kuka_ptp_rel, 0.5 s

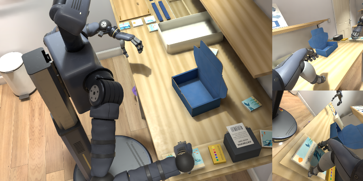R joints -40 38 41 114 89 -82 -94, 276 -431 821, 23 -6 -97, 25 97 0, 96, tips 15 -8 124, 21 103 125, 4 102 126, -13 98 121, -28 98 106. L joints -27 52 14 127 103 -49 -32, 362 215 926, 4 -57 -82, -71 56 -42, 70, tips 15 -4 124, 21 -89 125, 4 -89 125, -13 -90 122, -27 -91 109. Torso joints 702. Base. Camera -60 -964 2030, 21 63 -75, 88 -45 -13

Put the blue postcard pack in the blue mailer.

R: PTP_REL {A1 7.31, A2 3.83, A3 -5.28, A4 9.59, A5 -8.46, A6 4.86, A7 29.27}
R: GRIP(80.7)
R: SET_thumb({thumb_x 0.3, thumb_y 1.0, thumb_z -0.1})
L: PTP_REL {A1 0.01, A2 0.02, A3 -0.03, A4 0.04, A5 -0.06, A6 0.04, A7 0.07}
